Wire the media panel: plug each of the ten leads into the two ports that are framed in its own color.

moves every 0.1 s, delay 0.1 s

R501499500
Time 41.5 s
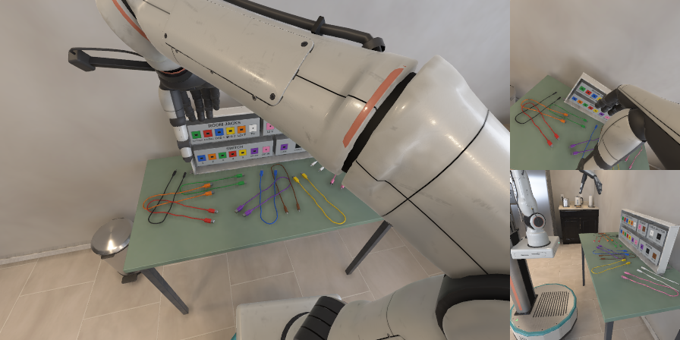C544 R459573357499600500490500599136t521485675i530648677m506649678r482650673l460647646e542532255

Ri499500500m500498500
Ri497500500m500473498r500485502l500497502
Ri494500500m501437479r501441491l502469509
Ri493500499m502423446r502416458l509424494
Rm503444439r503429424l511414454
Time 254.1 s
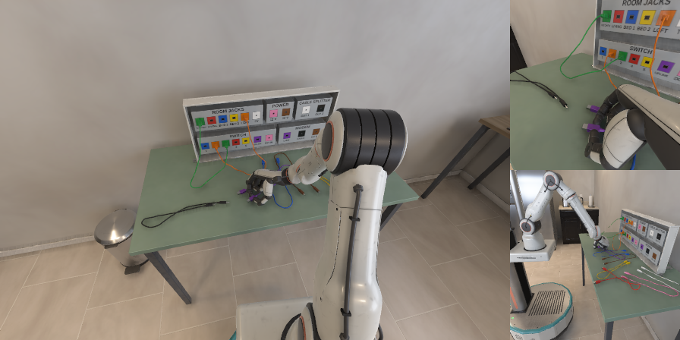C544 R496680389458586473446500584000t524551654i526581657m509562593r486558583l470558576e540548312

R500477499
R500476499t502513494i503487493m500502498r500502498l500501498
R501478499
R501482499t502515493i503484491m500501499r500502499
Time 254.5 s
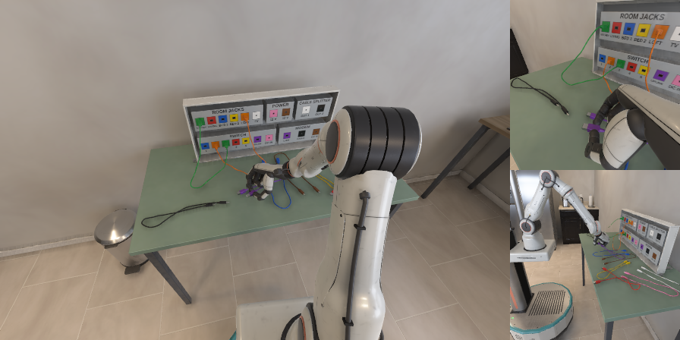C544 R496670389457586473447500585000t524551654i526581657m509563590r486559580l469559573e539544306

R500488499500500500500i502485491r499502499l500500499
R500494499t502511495i502488493m500501499
hold
hold
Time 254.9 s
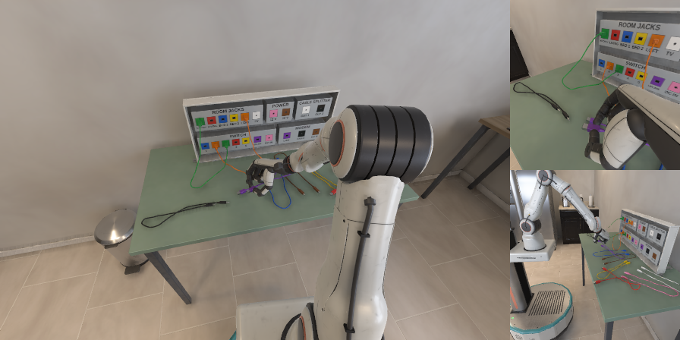C544 R496666389458587473447500585001t524551654i526581657m509564589r485561579l468560572e539543304

R505494500501504497500t501511495i502488494
R509487499503508494500
R513481498505511492500t501512494i502487493m500499500
R516480499505512491500t502515493i503484491
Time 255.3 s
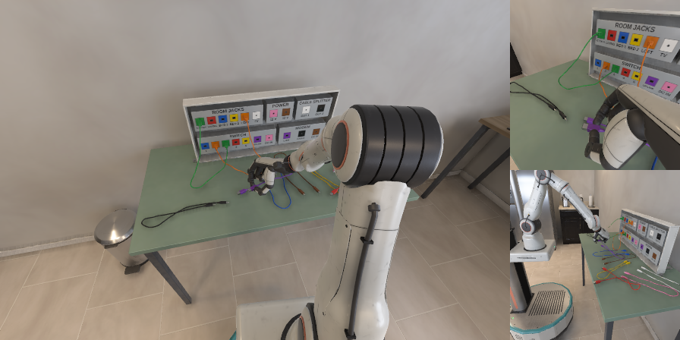C544 R498664389460589477452501588001t524551654i526581657m509565588r485561579l468560572e538540299

R518479500504514490500t503518491i504482489
R518479500503515489500t503521490i504480488
R519480500502516489500t503523488i505477486
R520481501502516490500t504525486i505475483
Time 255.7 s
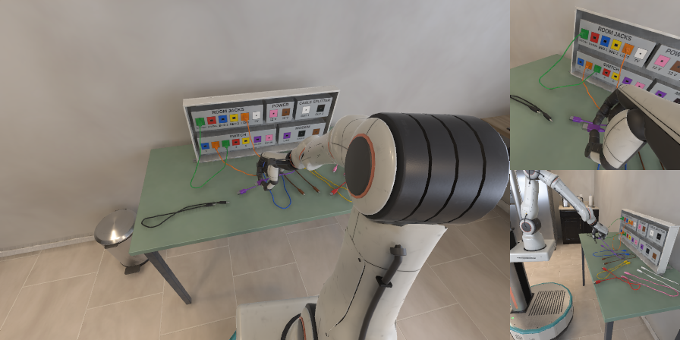C544 R507654391470595492474500597000t524551654i527581657m509564588r485561579l468560572e536534279

R519484501501515492500
R517486501500514493500
R517488502500514494500
R518488502500514495500
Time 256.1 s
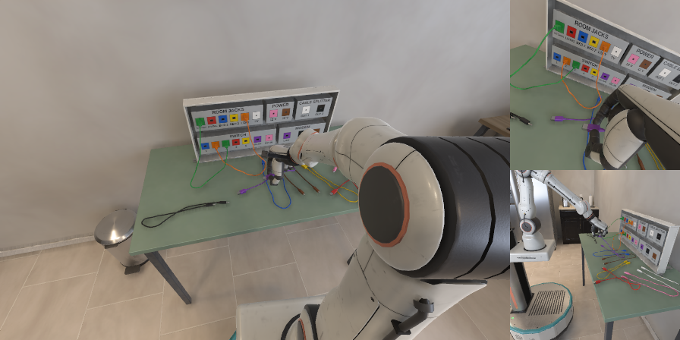C544 R514648391478598498494501600000t524551654i526581657m509564588r485561579l468560572e536532272

R518489502500514496500
R520490502500515497500
R523491502500517498500
R525493502500518499500
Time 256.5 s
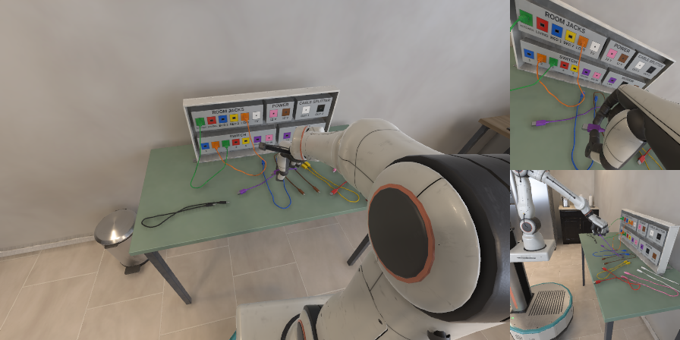C544 R524643393483598503520500598000t524551654i526581657m509564588r485561579l468560572e535532266

R525494503500519500500
R526495503501519501500
R526497502502519502500
R525500501503518504500
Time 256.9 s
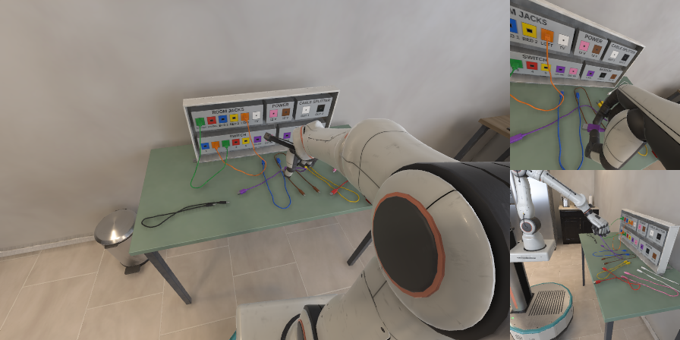C544 R534641394481598509546500589000t524551654i526581657m509564588r485561579l468560572e536532264

R524501501504518505500
R524503501505517505500
R523505500506517506500
R522507499507517506500
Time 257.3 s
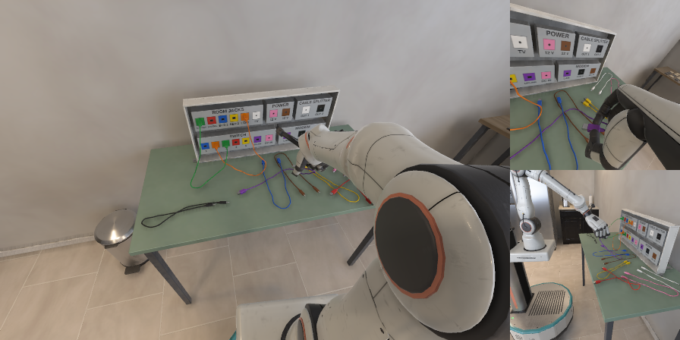C544 R544642396476595521567500574000t524551654i526581657m509564588r485561579l468560572e536532264

R521507499508516506500
R517508505507514505500
R510510514505513503500
R505511522504514502500
